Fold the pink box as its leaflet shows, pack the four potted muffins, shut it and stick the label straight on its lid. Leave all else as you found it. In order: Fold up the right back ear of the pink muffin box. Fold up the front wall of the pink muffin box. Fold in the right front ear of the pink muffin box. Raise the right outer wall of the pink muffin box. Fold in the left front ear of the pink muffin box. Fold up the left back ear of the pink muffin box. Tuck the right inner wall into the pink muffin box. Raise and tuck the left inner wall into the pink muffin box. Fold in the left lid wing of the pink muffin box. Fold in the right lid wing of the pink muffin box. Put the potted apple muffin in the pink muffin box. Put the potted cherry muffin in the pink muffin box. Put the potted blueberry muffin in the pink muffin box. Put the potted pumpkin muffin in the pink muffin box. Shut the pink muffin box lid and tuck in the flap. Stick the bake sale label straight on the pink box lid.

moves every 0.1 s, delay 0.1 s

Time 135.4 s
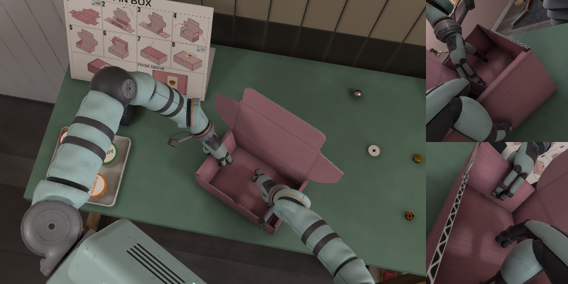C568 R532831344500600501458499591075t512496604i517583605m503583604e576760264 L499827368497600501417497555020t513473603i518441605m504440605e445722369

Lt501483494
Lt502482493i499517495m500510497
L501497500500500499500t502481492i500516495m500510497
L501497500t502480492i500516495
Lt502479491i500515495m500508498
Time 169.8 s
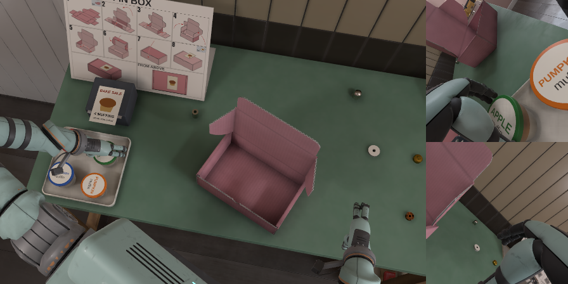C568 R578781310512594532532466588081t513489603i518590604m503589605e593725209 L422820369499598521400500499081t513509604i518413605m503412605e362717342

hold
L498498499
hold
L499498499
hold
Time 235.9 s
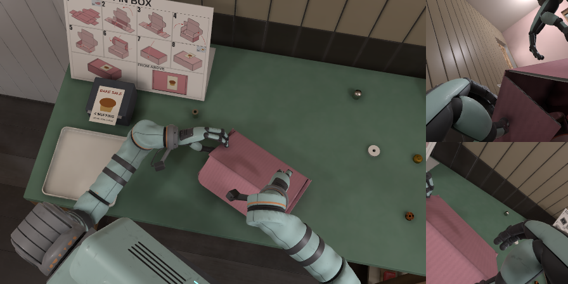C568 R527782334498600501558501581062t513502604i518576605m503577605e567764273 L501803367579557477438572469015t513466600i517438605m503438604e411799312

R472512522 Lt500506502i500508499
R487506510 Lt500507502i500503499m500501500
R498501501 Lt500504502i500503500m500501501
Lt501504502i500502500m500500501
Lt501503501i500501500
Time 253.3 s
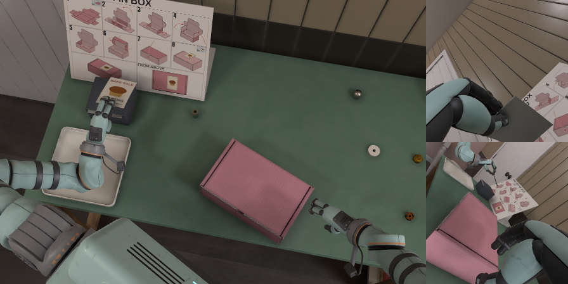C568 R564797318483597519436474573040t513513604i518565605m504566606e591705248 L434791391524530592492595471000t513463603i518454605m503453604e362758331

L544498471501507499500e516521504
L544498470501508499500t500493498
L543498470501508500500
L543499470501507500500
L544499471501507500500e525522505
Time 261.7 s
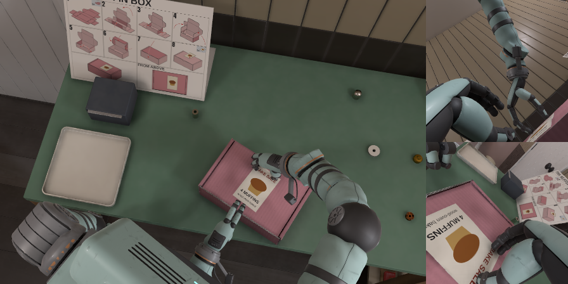C568 R532810352500600500419500558040t512515605i518566605m503569607e558711294 L512801324546544577477590462034t513484605i518437605m503437606e419800311

R489500484t501498499m500498499 L466482522490501506500t500516500i500485500m500485500e464490520
R494507492m500496498 L462489529490502506500e460485526
R499509498 L462493533490502506500e457480525
R501507499 L462493534491501506500e457476523
R500502497m500498500 L467493530492501505500e462475520
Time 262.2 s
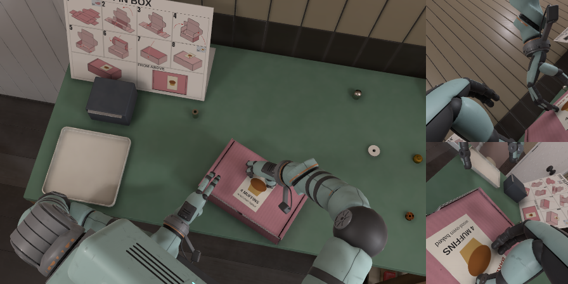C568 R529811348500600501419499558041t513513604i518565605m503567605e561710292 L491794340542565563464576446070t512502605i518420605m503420606e394790325

R499496495 L476495523494501504500e471479515
R496493490 L486496513497500503500e483486509
R490493483 L494497504e494494503
R490499483
R495507490 L500499498500500500500
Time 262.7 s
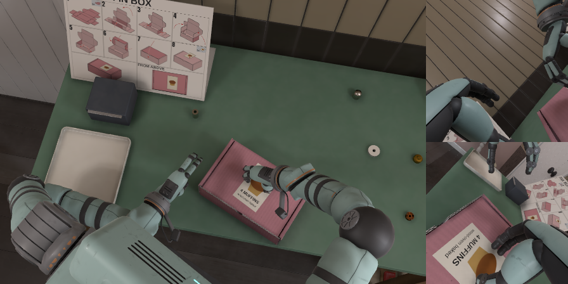C568 R525809342500600500419500558040t513513604i518565605m503565605e563707290 L483793347540571559461571441070t512502605i518420605m503420606e385783329

R499509497
R500505500
R500501499m500501501
R499495498
R497492494m500502501
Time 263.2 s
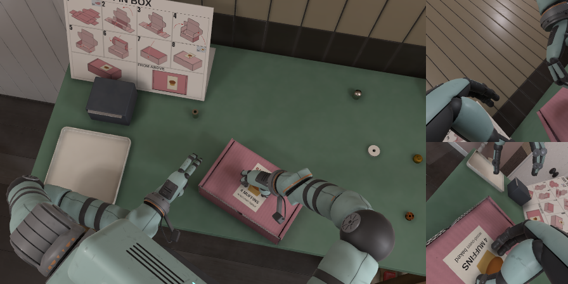C568 R525810341500600500419500558040t513513604i518565605m503565605e563708290 L483793347540571558460571441070t512502605i518420605m503420606e385783329

R493493488m500501500
R493500488
R497507493
R499509498m500499500
R500505500
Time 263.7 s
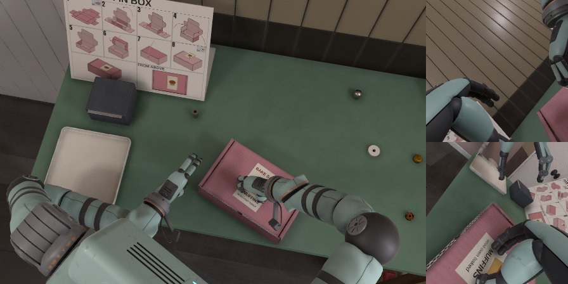C568 R522811338500600500419500558041t513513604i518565605m503566605e565708289 L483793347540571559460571441070t512502605i518420605m503420606e385783329

R500501498m500500501
R499494497
R497491494i500501500
R494493489
R493500488
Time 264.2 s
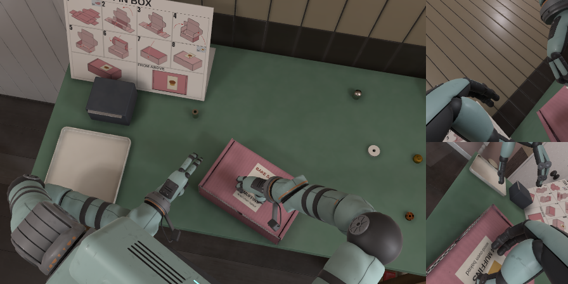C568 R521809335500600500419500558041t513513604i518566605m503565605e566706288 L483793347540571558460571441070t512502605i518420605m503420606e385783329

R496508493
R499509498
R501505500
hold
hold
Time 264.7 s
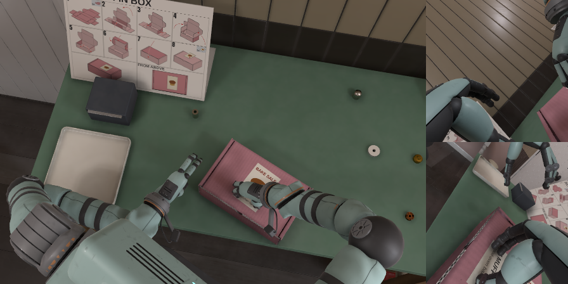C568 R520811334500600500419500558040t513513604i518566605m503565605e567709288 L483793347540571559461571441070t512502605i518420605m503420606e385783329

R501496499t500494500i500506500m500508500
R501489499t500487500i500514500m500516500
R501481499t500485500i500515500m500517500
R504477496500501500500t500490500i500510500m500510500
R518478488502504501500i500503500m500503500
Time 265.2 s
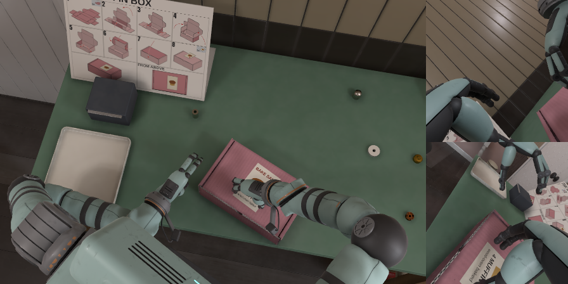C568 R521804334500600500419500559069t513499604i518580605m503581605e567702286 L483793347540571558460571441070t512502605i518420605m503420606e385783329

R533481480503507503500
R542484475503509504500
R545487473503509504500
R545488473503509504500
R544487474503509503500
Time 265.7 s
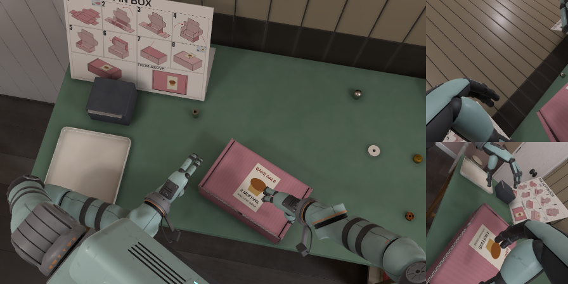C568 R540797323494600506429492570071t513498604i518581605m503581605e582700267 L484793347540571558460571441070t512502605i518420605m503420606e385783329

R543487474503508503500
R542488475503508503500
R534490480503507503500
R524493486502505502500
R512496492500503501500
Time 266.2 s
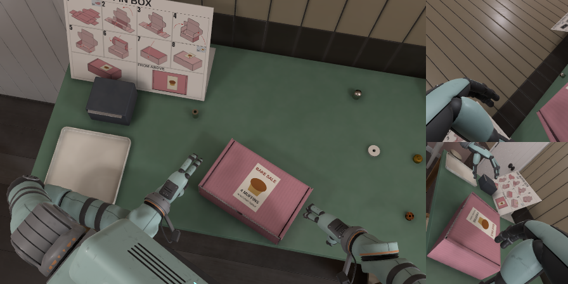C568 R562791310490599514441483579071t513498604i518581605m503581605e590697241 L484793347540571559460571441070t512502605i518420605m503420606e385783329

hold
hold
hold
hold
hold
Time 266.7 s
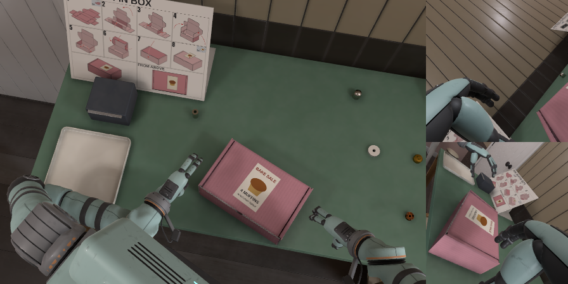C568 R564791309490599514442483580071t513498604i518581605m503581605e591697238 L484793347540571559460571441070t512502605i518420605m503420606e385783329

hold
hold
hold
hold
hold
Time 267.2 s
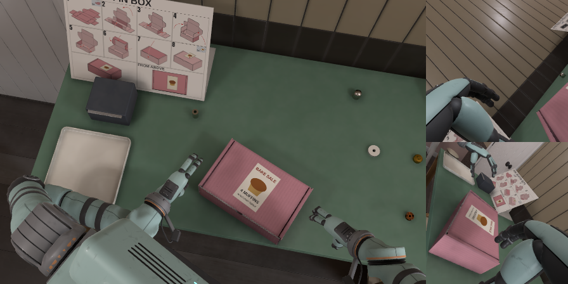C568 R564791309490599514442483580071t513498604i518581605m503581605e591697239 L484793347540571559460571441070t512502605i518420605m503420606e385783329

hold
hold
hold
hold
hold
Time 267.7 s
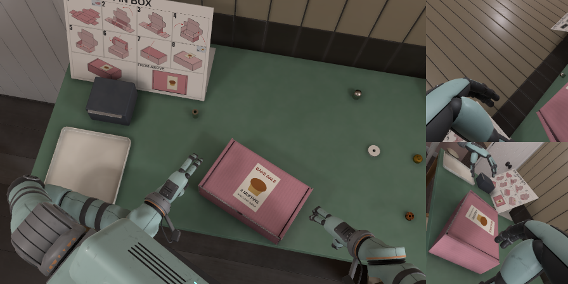C568 R564791309490599514442483580071t513498604i518581605m503581605e591697239 L484793347540571559460571441070t512502605i518420605m503420606e385783329

done
